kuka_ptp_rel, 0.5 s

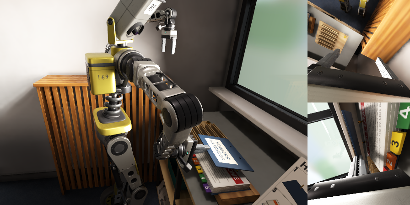R joints -4 85 -78 122 -75 -79 53, 293 -386 124, 98 -11 -17, -17 4 -99, 3. L joints 140 37 -108 101 -50 97 -121, 374 150 467, 0 0 -100, 0 100 0, 110. Torso joints 471. Base. Camera -180 -840 590, 39 83 -39, 91 -41 4

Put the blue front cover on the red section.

R: PTP_REL {A1 -4.48, A2 -5.02, A3 -3.45, A4 -16.95, A5 -13.38, A6 -10.49, A7 11.78}
R: GRIP(0.4)
